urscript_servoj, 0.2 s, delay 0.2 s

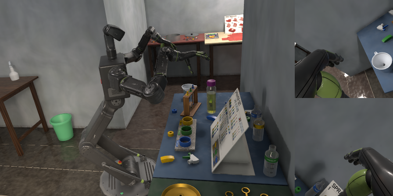R joints 84 60 -56 126 35 -87 54, 526 -271 1191, 59 -20 -79, 80 -1 60, 96, tips 15 -12 123, 21 106 124, 4 106 125, -13 107 122, -28 104 102. L joints 68 59 -25 117 73 -100 30, 454 288 1144, 11 -3 -99, -97 20 -11, 96, tips 15 12 123, 21 -106 124, 4 -106 125, -13 -107 122, -28 -104 102. Torso joints 404. Base. Camera 88 -1607 1642, 7 91 -41, 98 -13 -11
servoj([1.4711, 1.0473, -0.9727, 2.2073, 0.6037, -1.5152, 0.9430]) # right
rq_move(0) # right
set_thumb([0.015, -0.012, 0.123]) # right
set_index([0.021, 0.106, 0.124]) # right
set_middle([0.004, 0.106, 0.125]) # right
set_ring([-0.013, 0.107, 0.122]) # right
set_little([-0.028, 0.104, 0.102]) # right
servoj([1.1811, 1.0312, -0.4323, 2.0445, 1.2726, -1.7463, 0.5250]) # left
rq_move(0) # left
set_thumb([0.015, 0.012, 0.123]) # left
set_index([0.021, -0.106, 0.124]) # left
set_middle([0.004, -0.106, 0.125]) # left
set_ring([-0.013, -0.107, 0.122]) # left
set_little([-0.028, -0.104, 0.102]) # left
set_torso([0.404])
set_base([0.000, 0.000, 0.0000])

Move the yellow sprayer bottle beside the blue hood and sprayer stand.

servoj([1.4403, 1.1293, -0.8491, 2.1597, 0.9552, -1.6386, 0.8554]) # right
servoj([1.1836, 1.0292, -0.4339, 2.0419, 1.2714, -1.7478, 0.5239]) # left
